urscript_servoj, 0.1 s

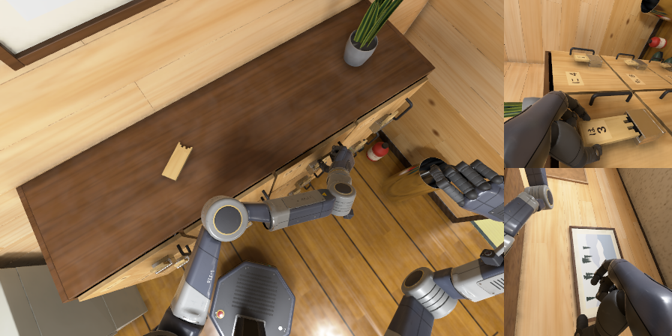R joints 35 74 -2 73 101 -92 -84, 554 -240 1541, 76 56 -34, -34 78 52, 33, tips 15 14 110, 15 80 110, 6 44 74, -10 41 66, -22 39 60. L joints -13 96 -111 53 53 -57 27, 661 -103 1198, 47 46 -75, -71 71 -1, 25, tips 15 -19 124, 15 -74 125, 6 -45 63, -10 -42 56, -22 -41 51. Torso joints 783. Camera 326 88 2035, 28 5 -96, 21 -98 1
servoj([0.6035, 1.2959, -0.0349, 1.2727, 1.7636, -1.6038, -1.4683]) # right
rq_move(166) # right
set_thumb([0.015, 0.014, 0.110]) # right
set_index([0.015, 0.080, 0.110]) # right
set_middle([0.006, 0.044, 0.074]) # right
set_ring([-0.010, 0.041, 0.066]) # right
set_little([-0.022, 0.039, 0.060]) # right
servoj([-0.2312, 1.6697, -1.9453, 0.9282, 0.9220, -0.9993, 0.4765]) # left
rq_move(188) # left
set_thumb([0.015, -0.019, 0.124]) # left
set_index([0.015, -0.074, 0.125]) # left
set_middle([0.006, -0.045, 0.063]) # left
set_ring([-0.010, -0.042, 0.056]) # left
set_little([-0.022, -0.041, 0.051]) # left
set_torso([0.783])

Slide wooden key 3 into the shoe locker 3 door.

rq_move(167) # right
set_ring([-0.010, 0.040, 0.065]) # right
set_little([-0.021, 0.039, 0.060]) # right
servoj([-0.2307, 1.6658, -1.9465, 0.9283, 0.9180, -0.9972, 0.4795]) # left
rq_move(229) # left
set_thumb([0.016, -0.033, 0.121]) # left
set_index([0.017, -0.059, 0.122]) # left
set_little([-0.021, -0.041, 0.051]) # left
